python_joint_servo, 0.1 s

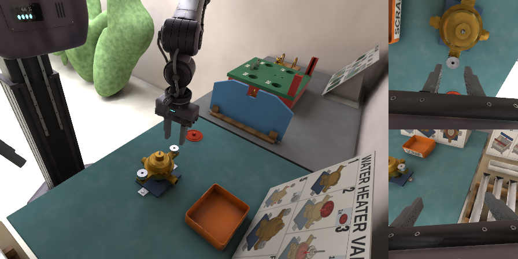R joints -22 127 -44 144 39 -18 -103, 385 -270 194, 74 30 -60, 42 -91 5, 110. L joints 92 29 -105 92 -75 1 -107, 491 119 127, 0 0 -100, -99 -17 0, 39. Torso joints 746. Base. Camera 799 -279 548, -42 68 -61, 80 59 11
right.servo_j([-0.389, 2.212, -0.765, 2.508, 0.687, -0.316, -1.800])
right.gripper.move(0.110)
left.servo_j([1.612, 0.511, -1.841, 1.611, -1.318, 0.025, -1.872])
left.gripper.move(0.039)
torso.move(0.746)
base.move(0.000, 0.000, 0.000)

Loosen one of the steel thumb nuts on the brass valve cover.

right.servo_j([-0.400, 2.195, -0.759, 2.500, 0.686, -0.319, -1.811])
left.servo_j([1.624, 0.492, -1.919, 1.600, -1.246, 0.038, -2.005])
torso.move(0.749)
